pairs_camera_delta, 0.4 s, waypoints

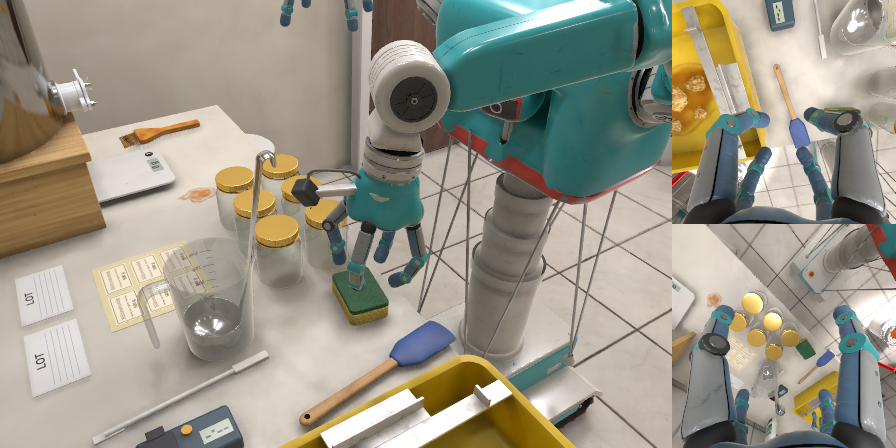R -12 -327 841, 1 80 59, 50 51 -70, 126, tips 0 -73 123, 72 0 123, 0 72 123, -72 0 123. L 39 50 618, -12 83 55, -89 -34 31, 53, tips 0 37 123, 29 0 122, 0 -29 122, -29 0 122. Camera 633, -1 -80 -59

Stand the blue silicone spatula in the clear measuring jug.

R: position x=+0 y=+0 z=+0 | L: position x=-19 y=+96 z=+69 rotation rx=-2.1 ry=-17.7 rz=-7.7 grip=+3 thumb thumb_x=+0 thumb_y=-2 thumb_z=+0 index index_x=+5 index_y=+0 index_z=+1 middle middle_x=+0 middle_y=-5 middle_z=+1 ring ring_x=-5 ring_y=+0 ring_z=+1
